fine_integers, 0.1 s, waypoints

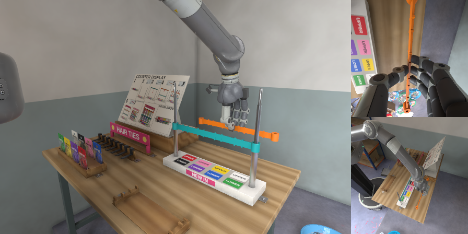R 732 -364 149, 21 -11 -97, 85 -46 24, 0, tips 0 -12 175, 30 9 178, 0 9 178, -30 9 177. Base. Camera -41 -343 375, 93 26 -25, 26 -96 -1
73241,-36351,14912,25152,15009,1856,0,0,-1242,17536,3034,946,17757,0,910,17821,-3034,925,17731,0,0,0

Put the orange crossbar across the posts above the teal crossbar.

70021,-34604,21772,25111,14979,1904,0,0,2060,15539,3034,-762,16941,0,-1008,16868,-3034,-672,16928,1,0,-2
